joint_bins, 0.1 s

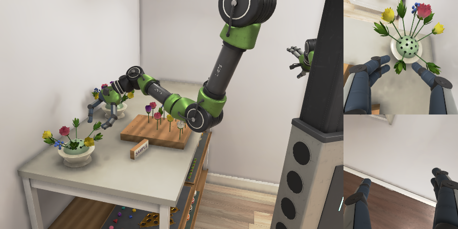R joints 17 -6 138 -13 -92 -19, 537 -380 1162, 94 -25 -22, 29 31 90, 126, tips 0 -75 146, 12 74 147, -12 74 147. L joints 29 11 94 -52 -68 -162, 432 610 988, -37 50 -78, 57 79 23, 46, tips 0 33 146, 12 -31 146, -12 -31 147. Torso joints 708. Base. Camera -649 676 1471, 87 -30 -39, -31 -95 3

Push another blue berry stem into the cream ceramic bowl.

128 128 128 128 128 128 255 128 128 128 128 128 128 128 128 128 127 128 129 128 126 127 92 128 127 128 128 128 128 128 128 128 128 128 128 128
